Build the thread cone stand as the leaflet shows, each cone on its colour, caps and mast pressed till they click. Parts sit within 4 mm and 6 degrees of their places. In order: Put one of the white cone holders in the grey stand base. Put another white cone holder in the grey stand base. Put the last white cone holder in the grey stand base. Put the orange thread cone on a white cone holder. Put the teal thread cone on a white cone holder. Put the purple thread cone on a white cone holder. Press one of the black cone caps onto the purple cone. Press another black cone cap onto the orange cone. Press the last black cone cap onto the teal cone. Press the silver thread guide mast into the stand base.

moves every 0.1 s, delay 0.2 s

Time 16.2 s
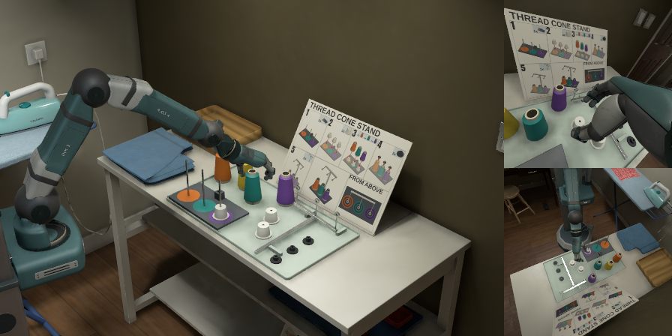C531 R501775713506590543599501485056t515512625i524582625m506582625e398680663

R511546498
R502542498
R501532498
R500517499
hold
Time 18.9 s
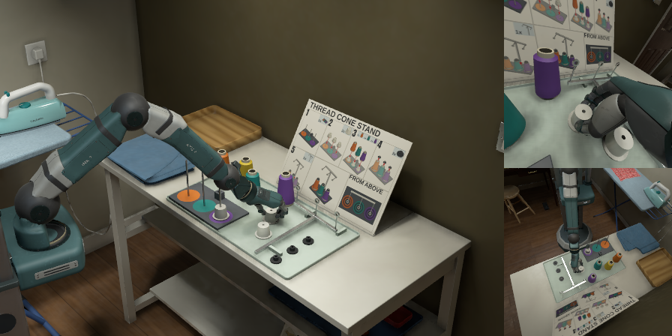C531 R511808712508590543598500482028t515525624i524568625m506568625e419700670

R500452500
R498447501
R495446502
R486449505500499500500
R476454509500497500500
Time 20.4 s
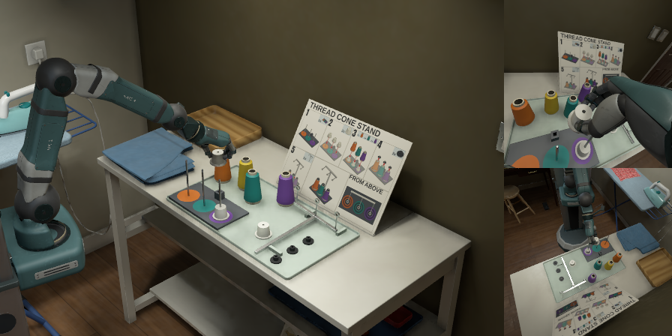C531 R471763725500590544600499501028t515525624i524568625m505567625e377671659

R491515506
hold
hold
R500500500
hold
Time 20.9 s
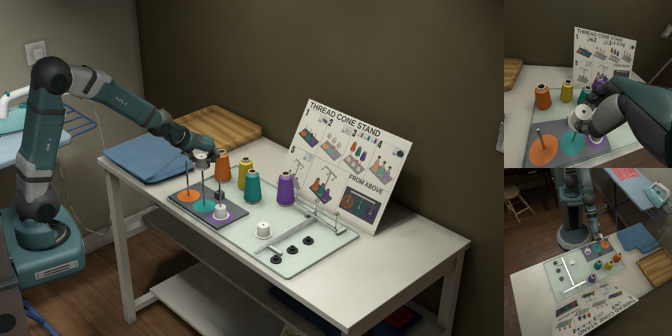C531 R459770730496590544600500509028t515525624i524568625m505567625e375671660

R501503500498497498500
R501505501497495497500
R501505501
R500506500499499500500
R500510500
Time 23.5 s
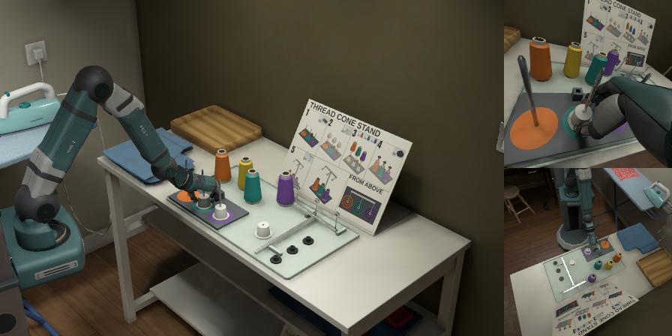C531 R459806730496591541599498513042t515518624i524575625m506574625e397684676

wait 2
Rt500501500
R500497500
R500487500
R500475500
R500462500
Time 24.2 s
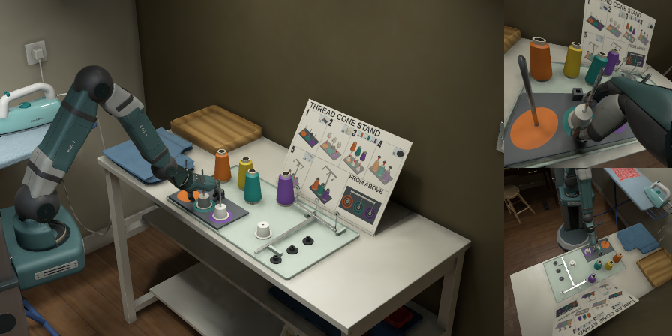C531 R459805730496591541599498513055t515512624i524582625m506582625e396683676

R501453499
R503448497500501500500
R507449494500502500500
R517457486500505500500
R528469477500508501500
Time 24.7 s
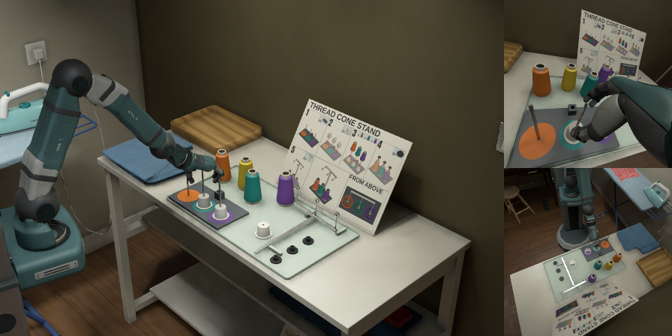C531 R459788730496591541599498513055t515512624i524582625m506582625e384675666

R537485470501510501500
R541497466501511500500
R542505464501511500500
R542507463501511500500
R543508463501511500500
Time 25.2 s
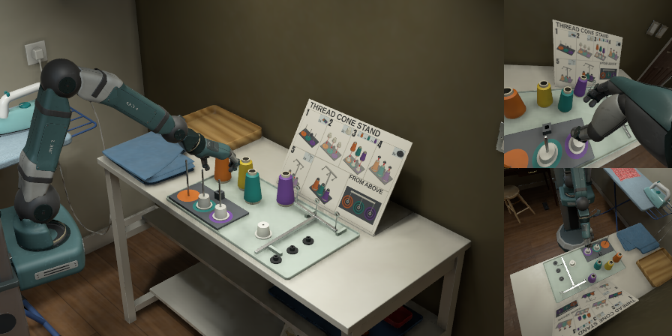C531 R474771718502591542600499498055t515512624i524582625m506582625e382673660

R542510463500510500500
R539518465500509500500
R535527469501508500500
R526537476501506500500
R517543484500504500500
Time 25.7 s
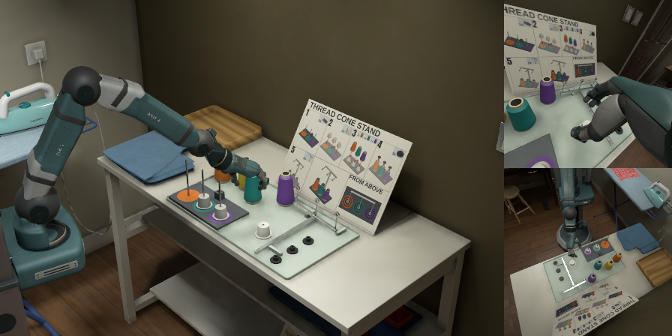C531 R496777700509590542598500479055t515512624i524582625m506582625e395678659

R508540491
R503532496500501499500
R500518498
hold
hold
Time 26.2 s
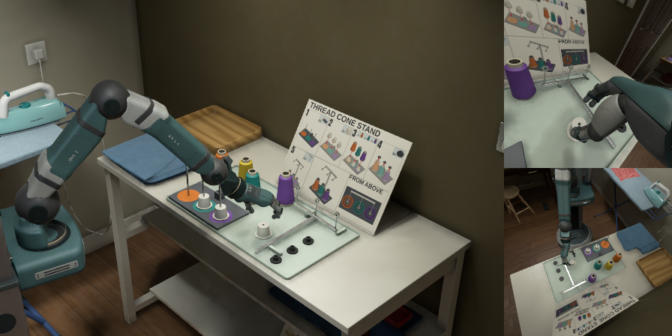C531 R504795693511590542596501473055t515512624i524582625m506582625e409687660

hold
R500512500t500505500i500495500m500495500
R500523500
R501526501t500505500i500495500
R501521500t500504500i500495500m500495500
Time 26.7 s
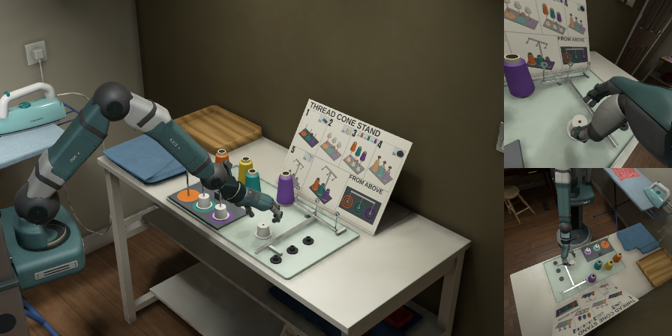C531 R504799693512590542596500473054t515513624i524581625m506581625e411689661

R500512500t500504500i500495500
Rt500504500i500495500m500496500
R500500500t500504500i500495500m500496500
Rt499504500i500495500m500496500
Rt499504500i500495500m500496500
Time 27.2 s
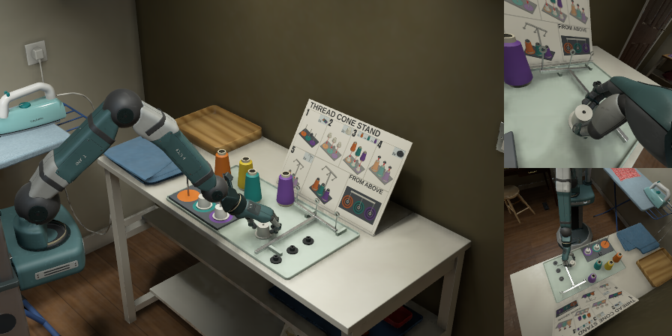C531 R504808693512590542596500473040t516519624i524573625m506574625e416694662

Rt500504500i500495500m500496500
Rt500499500i499500500m500496500
Rt500505499i499497499m500499500
Rt501516496i499492498m500495498
Rt502526493i499488497m500491497
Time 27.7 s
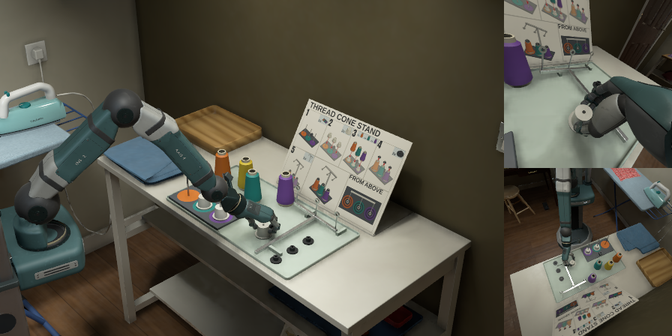C531 R504808693512590542596500473032t515522625i524568626m506569625e416694662

R500498500t502527492i499487496m499489496
R500488500i498486496m499488496
R500476500t503526492i498485496
R499463500
R499453500i498486496
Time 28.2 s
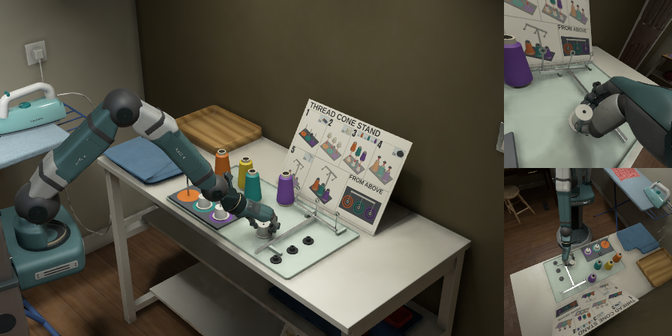C531 R504806693512590542596500473028t514525624i524567625m506568625e415693662

R499447501
R497446503500499500500
R489449511500497500500
R480455519500496500500
R471467527500494501500
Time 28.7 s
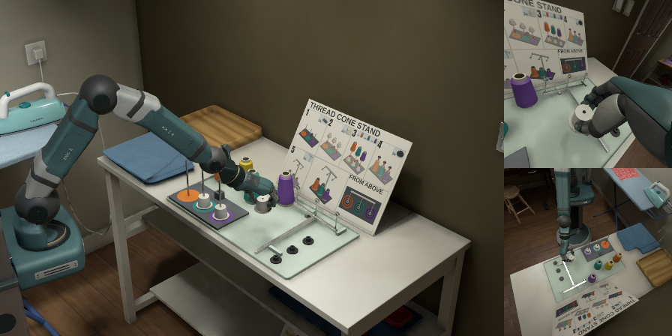C531 R504782693512590542596500473028t514524624i524567626m506568625e402682658

R464480533500492501500
R461489537500490500500
R459493539500490500500
R459495539500489500500
R459495539500489500500
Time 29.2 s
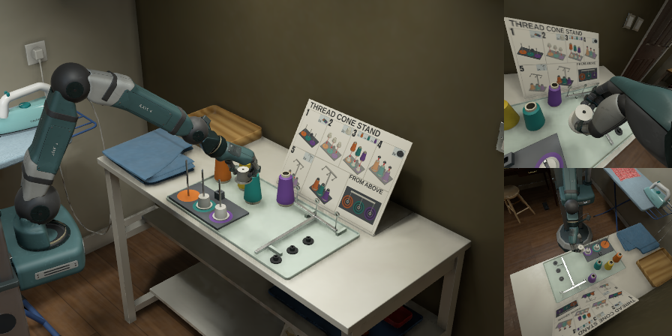C531 R488767707507590543599500485028t514524624i524567626m506568625e386674658

R458495540500489501500
R458495540500489501500
R458495540500489500500
R458496540500488500500
R459500539500488500500
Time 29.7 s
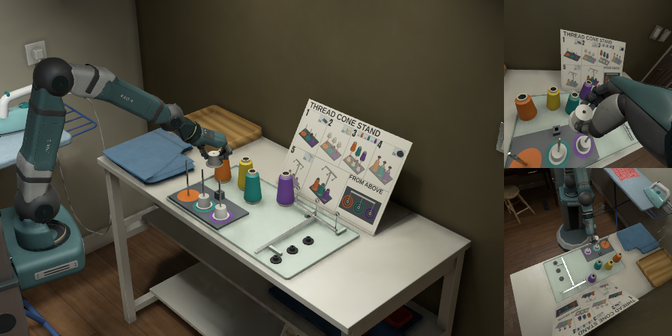C531 R466764727498590543600500505028t514524624i524567626m506568625e376671659

R462507536500489501500
R472515527501493501500
R483520516501496501500
R492514508
R497505503500499500500
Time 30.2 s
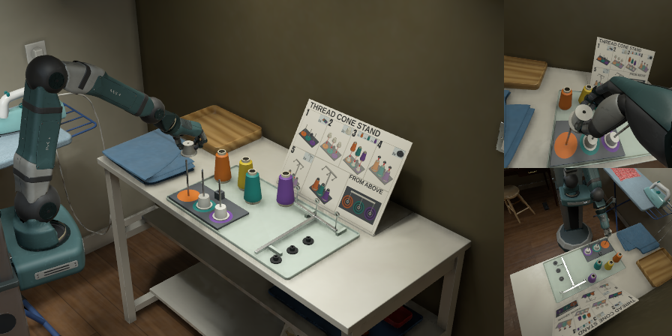C531 R448765743490590542597500523028t514524624i524567626m506568625e372671662

hold
hold
R500503501
R501506501500499500500
R501513501
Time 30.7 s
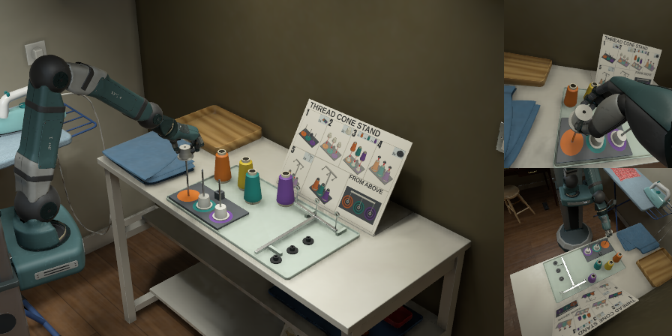C531 R445769746489590542597500525028t514524624i524567626m506568625e374671664

R501520500
R500529500
R500535500
R500541500500500500500
R500545499
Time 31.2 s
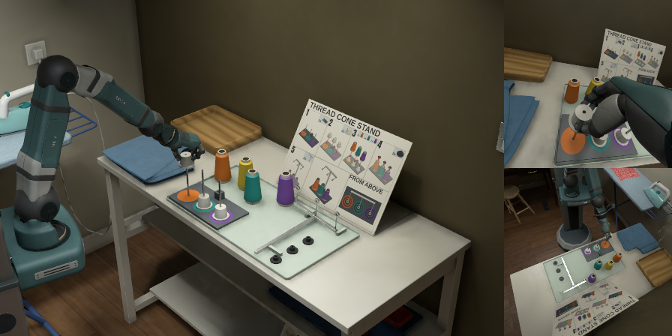C531 R445778746489590542597500526028t514524624i524567626m506568625e378673668

R500544500
R500538500
R500529499
R500520499
R500510500
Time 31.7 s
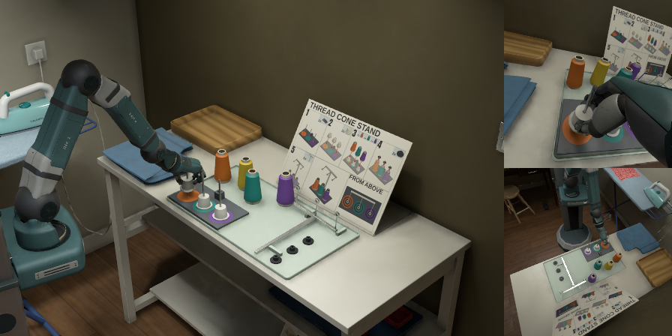C531 R445800746489590541597500526028t514524624i524567626m506568625e389681679

hold
hold
Rt503520495i498489497m500491497
Rt501507499i499496499m500497499
Rt500499500i500501500m500501500
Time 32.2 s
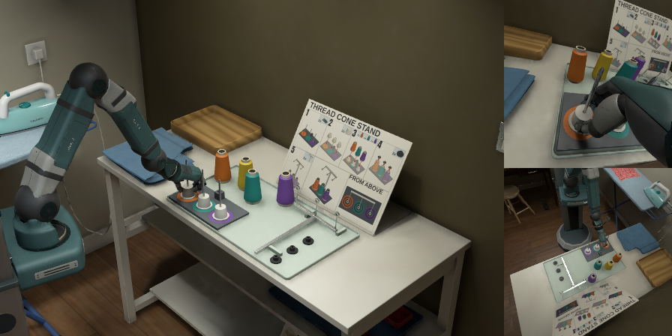C531 R445806746489590541597500526028t514524624i524567626m506568625e392684682

Rt500497500i500503500m500503500
Rt500496500i500505500m500505500
Rt501484499i500518499m500517499
Rt501486500i500516500m500515500
Rt501490500i500511500m500510500
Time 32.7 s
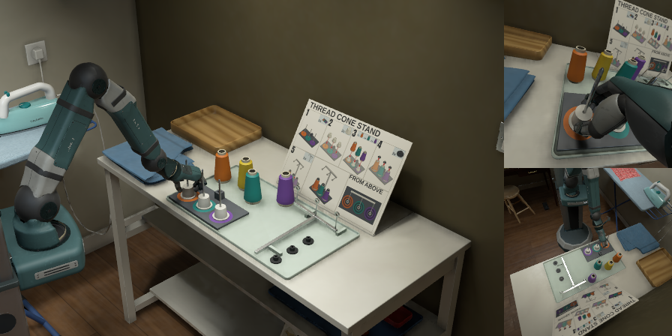C531 R445805746489590542597500526037t514520625i524572626m506572625e392684682

Rt500497500
hold
Ri500499500
hold
R500498500
R500488500
R500475499
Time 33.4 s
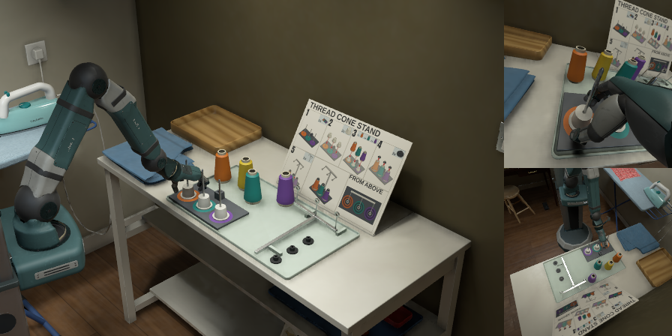C531 R445805746489590541597500526062t515508624i524585626m506585625e392684682

R500462499
R501453500
R503448503
R507450507
R517462518
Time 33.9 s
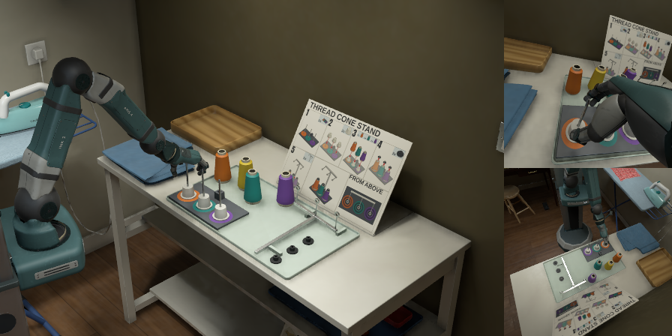C531 R446788746489590542597500526062t515508624i524585626m506585625e384677674

R527477528
R534496535501500500500
R536509536501501500500
R536515536501501500500
R534516534501501500500
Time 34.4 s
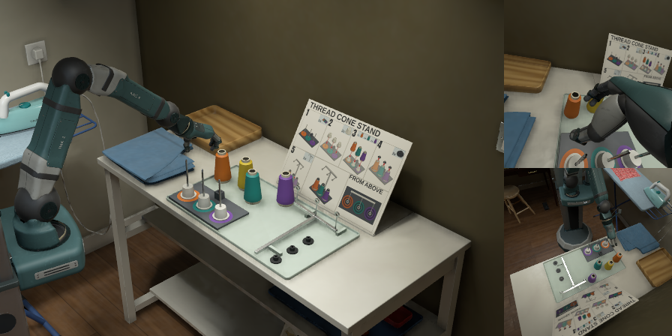C531 R458775759489590542597500525062t515508624i524585626m506585625e384677674

R529514528
R522511520
R512507511
hold
hold
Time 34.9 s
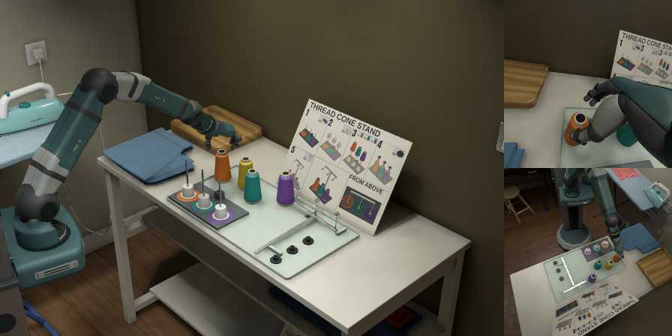C531 R473782774488590542597501525062t515508624i524585626m506585625e397690687

R500500499501501500500
hold
hold
R500507500t500505500i500496500m500495500
R500516500
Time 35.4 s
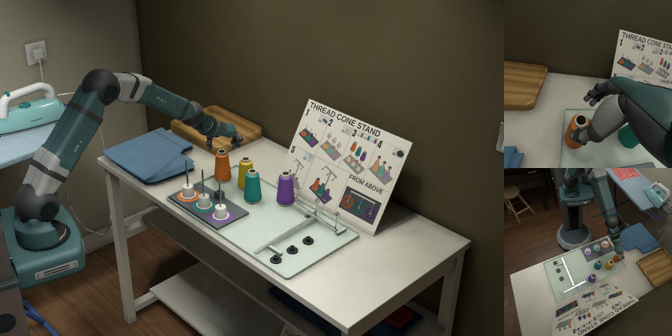C531 R473782774489589543597501524062t515508624i524585626m506585625e398691688

R500522500t500505500i500496500m500495500
R500522500t500505500i500495500m500495500
R500519500t500504500i500495500m500495500
R500514500t500504500i500495500m500495500
R500508499t500504500i500494500m500495500
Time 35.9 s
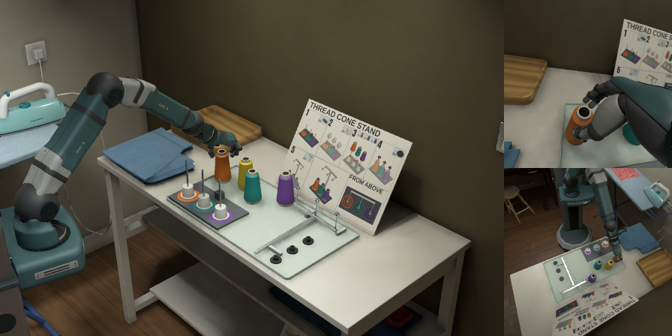C531 R473791774489589543597501524050t515514624i524579626m506578625e400694690

Rt500504500i500494500m500495500
Rt500504500i500494500m500495500
Rt500499500i500498500m500499500
Rt500510499i499495499m500496499
Rt501521496i499491498m500492497
Rt502528493i498487497m500488496
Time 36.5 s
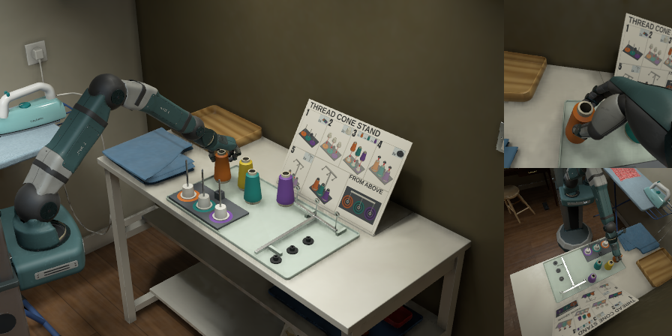C531 R473794774489589543597500524041t515517625i524572626m506572626e401696691

hold
R500498500t502527493i498485496m500486496
R500489500
R500478500
R500464500
R500455500
